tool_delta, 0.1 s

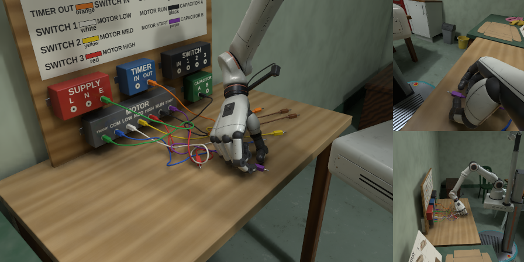R 140 493 699, 40 88 -27, -56 -1 -83, 10, tips 24 44 155, 25 89 157, 9 62 105, -14 57 94, -30 56 85. Base. Camera 497, -2 48 88, 100 4 0

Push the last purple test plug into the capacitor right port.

R497501507500500500499t500500500i500499500m500500500r500500499l500500500 B500500500
